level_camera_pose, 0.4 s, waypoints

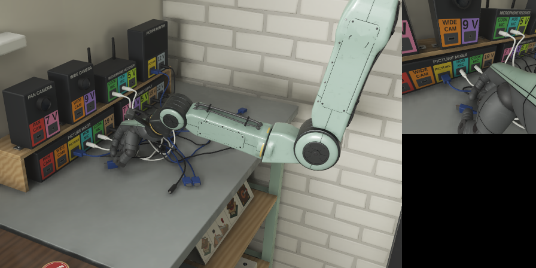R -220 685 1158, -51 84 -17, -32 0 95, 10, tips 22 36 129, 23 77 131, 8 52 90, -14 49 80. Base. Camera 707, 1 46 89, 100 -2 0
R445671539449584483468500595010t500500500i500500500m500500500r500500500 B500500500

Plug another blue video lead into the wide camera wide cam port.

R444677539448584483468500595010t499500501m500500499
